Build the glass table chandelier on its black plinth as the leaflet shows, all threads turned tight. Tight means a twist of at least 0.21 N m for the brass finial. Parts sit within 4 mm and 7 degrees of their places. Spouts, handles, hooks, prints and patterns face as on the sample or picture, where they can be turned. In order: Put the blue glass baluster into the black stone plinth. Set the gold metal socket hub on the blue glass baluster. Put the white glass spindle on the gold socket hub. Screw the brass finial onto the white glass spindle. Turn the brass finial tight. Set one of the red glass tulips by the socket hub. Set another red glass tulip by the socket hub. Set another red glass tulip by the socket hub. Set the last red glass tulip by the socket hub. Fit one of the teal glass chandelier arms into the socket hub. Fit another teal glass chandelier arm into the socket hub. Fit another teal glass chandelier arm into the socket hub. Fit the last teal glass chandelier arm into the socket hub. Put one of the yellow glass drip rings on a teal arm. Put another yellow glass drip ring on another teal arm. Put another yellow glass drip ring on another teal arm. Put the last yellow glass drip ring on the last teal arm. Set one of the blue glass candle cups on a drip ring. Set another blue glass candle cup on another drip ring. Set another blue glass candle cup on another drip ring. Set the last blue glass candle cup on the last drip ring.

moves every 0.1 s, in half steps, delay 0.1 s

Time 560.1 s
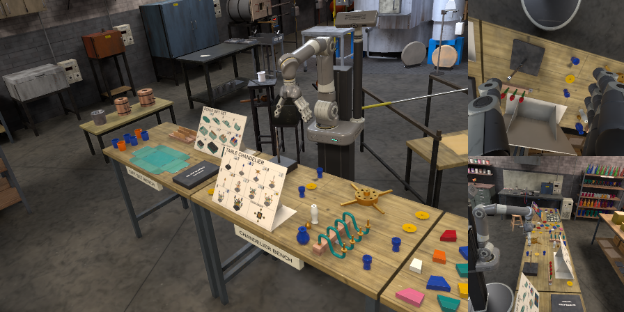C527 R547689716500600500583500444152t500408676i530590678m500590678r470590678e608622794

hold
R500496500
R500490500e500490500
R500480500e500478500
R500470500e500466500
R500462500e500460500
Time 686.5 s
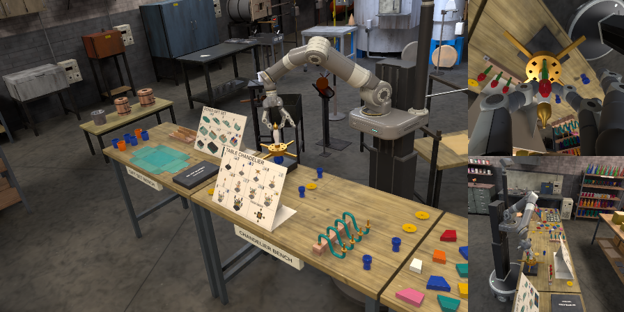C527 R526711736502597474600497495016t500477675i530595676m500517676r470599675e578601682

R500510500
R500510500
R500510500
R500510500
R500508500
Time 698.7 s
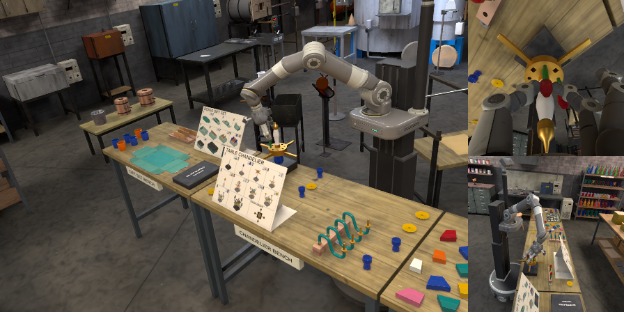C527 R515718726527596504505494600016t500479675i530594676m500519677r470595676e573606682

Rt500518493m500472487
R500498500t500506498m500490497
R500496500t500499500m500501500
Rt500498500m500502500
R500496500t500497500m500503500
R500494500t500496500m500503500
R500488500t500493500i500514493m500506500r500514493
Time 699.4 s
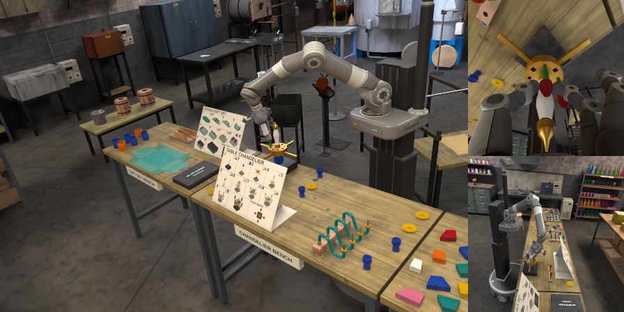C527 R515718726527596504505494600023t500476676i530594676m500522678r470595676e574606682

R500480500i500520489r500520489
R500468500m500504500r500517490
R498460498t500497500i500517488m500503500r500515490
R480470493498494502500r500512491
R457488488498486506500i500509493r500510492
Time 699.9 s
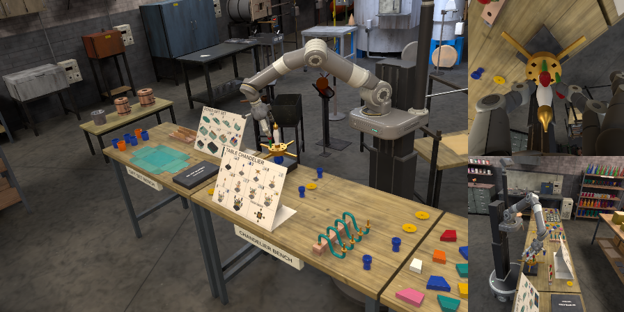C527 R514710726526596504505495600035t500469676i530617663m500528678r470617663e576603683

R435512483498480508500i500505496
R421530478496476508500
R415542476496472510500
R413546476496472510500i500501499
R417546474496474510500
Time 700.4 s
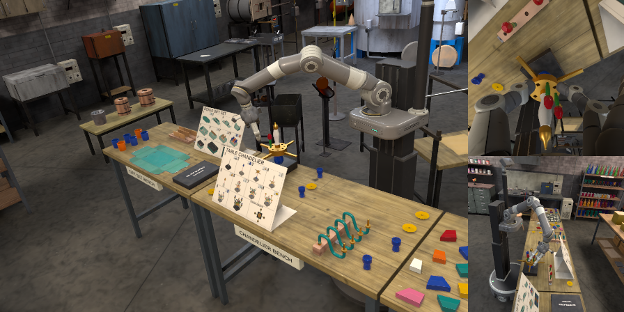C527 R496715721519598506485497599037t500469676i530624658m500529678r470624657e569611684

R419546476499474512500
R423546478499474512500
R429548479498478510500
R439548485500482510500
R451546486500484508500
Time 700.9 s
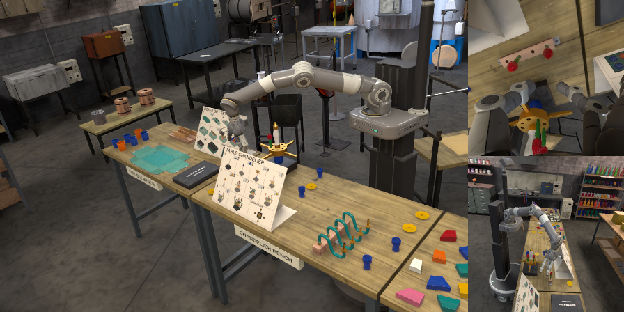C527 R472729714509599508461496592037t500469676i530624657m500529678r470624657e558633688

R472534491
R490526498
R498514500
hold
hold
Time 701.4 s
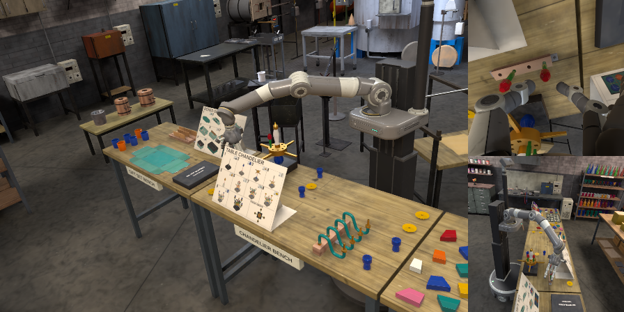C527 R467736713506599509456495590037t500469676i530624657m500529678r470624657e556640689

hold
R500506500
R500516500
R500528500500498500500
R498534500t500503500m500498500
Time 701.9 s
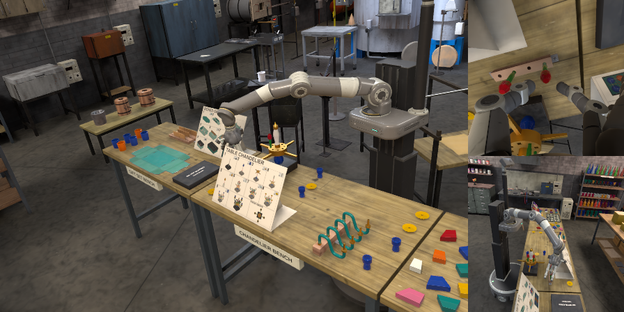C527 R467739713506599509456495590037t500469676i530624657m500529678r470624657e556641689

R500534500t500505499i500498502m500492498r500498502
R500526500t500502500i500501500m500498500r500501500
R500518500t500506498i500498502m500490497r500498502
R500512500t500500501i500500499m500502501r500501499
R500506500
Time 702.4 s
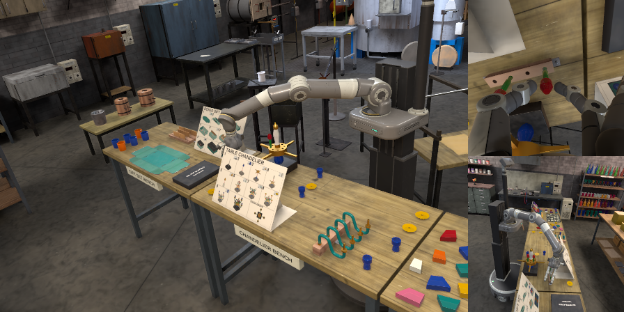C527 R467746713506599509455495589026t500473675i530623659m500522676r470623659e555645689

Rt500498501i500505496
Rt500503500i500505496m500498501
R502500500t500507500m500494500
Rt500507498i500501499m500491497r500501499
Rt500502500i500501499m500497500r500503497
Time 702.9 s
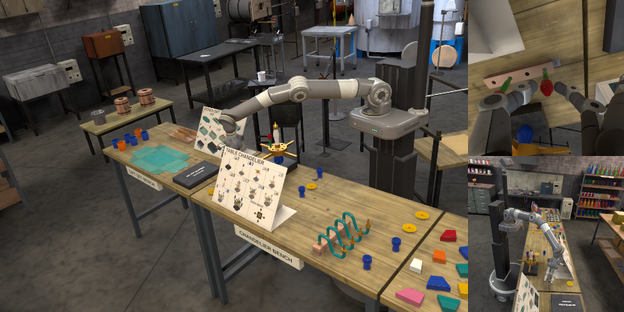C527 R467747713506599509455495589023t500476676i530624658m500522678r470622660e555645689

Rt500501500m500498500
Rt500511497i500498502m500485495r500501499
Rt500520492i500493506m500470486r500497502
Rt500525489m500465482r500494505
Ri500492506r500493505
